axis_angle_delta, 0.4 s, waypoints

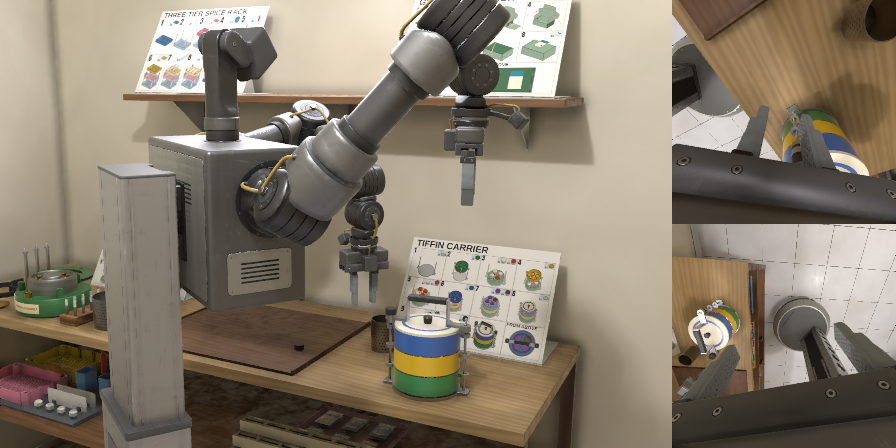R 414 -263 515, 0 0 -100, -64 -77 0, 110. L 470 191 195, 0 0 -100, 99 -15 0, 35. Camera -431 -1314 715, 47 86 -19, 88 -48 0

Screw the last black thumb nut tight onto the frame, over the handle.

right position: -0.1 0.0 0.0
left position: -2.1 5.3 -3.1; rotation: 0.00 0.00 1.00 49.7
